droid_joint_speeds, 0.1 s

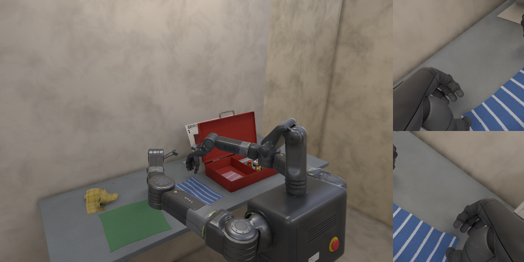R joints 98 10 -84 41 79 -58 27, 741 -65 71, -4 16 -99, 99 14 -2, 34, tips 15 22 124, 21 71 125, 4 71 125, -13 72 122, -28 74 109. L joints 102 18 -95 44 92 -53 22, 743 130 70, -4 -16 -99, -99 15 2, 34, tips 15 -22 125, 21 -71 125, 4 -71 125, -13 -72 121, -28 -73 109. Torso joints 206. Base. Camera -382 650 782, 78 -52 -34, -56 -83 -1

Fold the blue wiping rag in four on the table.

[0.20, 0.40, -0.21, 1.20, -0.41, -0.44, 0.79, 0.64, 0.000, 0.000, 0.000, 0.000, 0.000, 0.000, 0.000, 0.000, 0.000, 0.000, 0.000, 0.000, 0.000, 0.000, 0.000, 0.34, 0.46, -0.29, 1.26, -0.60, -0.24, 0.88, 0.64, 0.000, 0.000, 0.000, 0.000, 0.000, 0.000, 0.000, 0.000, 0.000, 0.000, 0.000, 0.000, 0.000, 0.000, 0.000, 0.000, 0.000, 0.000, 0.00]
